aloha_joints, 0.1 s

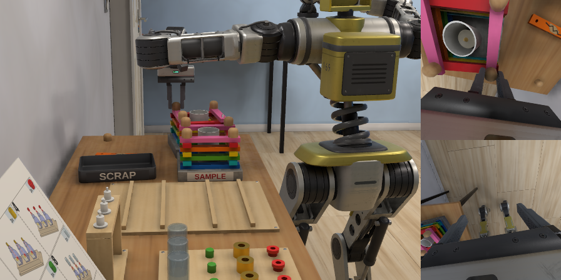R joints 104 20 -85 98 -76 97 -101, 402 -31 243, 0 0 -100, 0 -100 0, 110. L joints 110 100 -110 122 87 -92 -164, 295 425 122, 0 0 -100, 11 99 0, 26. Torso joints 376. Base. Camera -1422 656 509, 94 -19 -28, -19 -98 1
[1.919, 1.738, -1.920, 2.129, 1.521, -1.600, -2.856, 0.24, 1.807, 0.353, -1.491, 1.703, -1.327, 1.699, -1.766, 1.00, 0.376, 0.000, 0.000, 0.000]

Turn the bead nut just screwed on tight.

[1.919, 1.740, -1.920, 2.127, 1.524, -1.599, -2.859, 0.00, 1.807, 0.353, -1.491, 1.703, -1.328, 1.699, -1.766, 1.00, 0.376, 0.000, 0.000, 0.000]
